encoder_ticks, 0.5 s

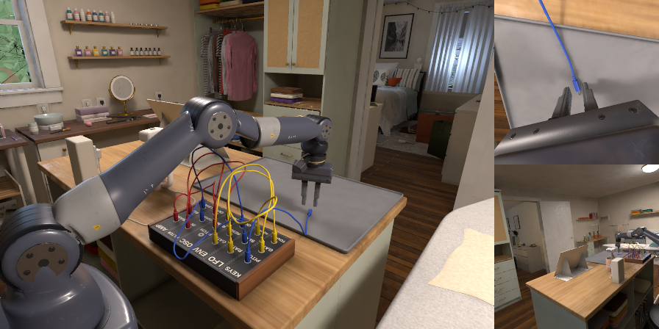R joints 11 68 27 1 85 -36, 706 -128 54, 0 1 -100, -41 91 1, 23. Torso joints 459. Base. Camera -20 -544 470, 69 64 -34, 68 -74 -1
2178,2821,2358,2055,3015,1643,23,459,0,0,2048

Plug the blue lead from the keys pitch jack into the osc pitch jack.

2174,2843,2351,2052,2997,1650,23,459,0,0,2048
